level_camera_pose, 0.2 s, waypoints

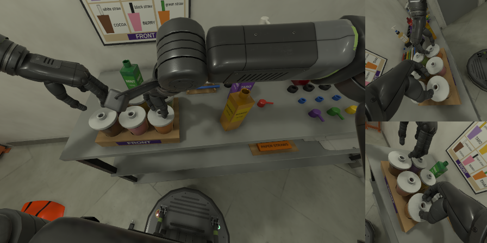R -82 289 238, 0 100 0, -64 0 77, 32, tips 14 21 124, 24 68 126, 6 68 125, -10 42 58, -22 41 52. L -261 249 231, 0 100 0, -94 0 -35, 37, tips 15 -20 124, 24 -73 125, 7 -73 125, -10 -40 66, -22 -39 60. Base. Head 10 45. Camera 427, -3 83 56, 100 3 0
R480572309500600500436500577032t500500500i500500500m500500500r500500500l500500500 L435562308500600500406500465037t500500500i500500500m500500500r500500500l500500500 B500500500 E500500

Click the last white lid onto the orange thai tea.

R480566309499600500436499577040t501498500i500506500m500505500r500498504l501498505 Li500499500l500500499
